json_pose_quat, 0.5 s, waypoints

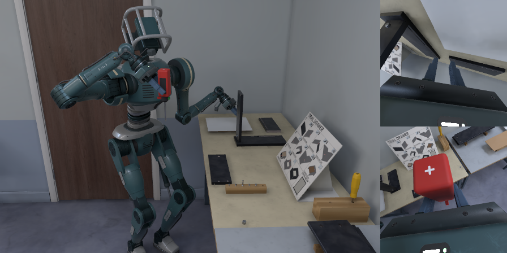R 429 -191 473, 58 42 -70, 58 -81 -1, 42. L 156 613 98, 75 18 -63, -38 90 -20, 28. Base. Camera 1486 -984 829, -70 62 -36, 66 75 -1
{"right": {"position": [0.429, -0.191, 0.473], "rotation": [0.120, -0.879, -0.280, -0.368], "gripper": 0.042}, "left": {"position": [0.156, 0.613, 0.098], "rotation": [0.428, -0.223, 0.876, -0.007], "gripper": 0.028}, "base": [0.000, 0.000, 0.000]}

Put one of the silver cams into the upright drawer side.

{"right": {"position": [0.429, -0.190, 0.474], "rotation": [0.120, -0.878, -0.280, -0.368], "gripper": 0.032}, "left": {"position": [0.155, 0.613, 0.097]}, "base": [-0.058, 0.075, -0.083]}
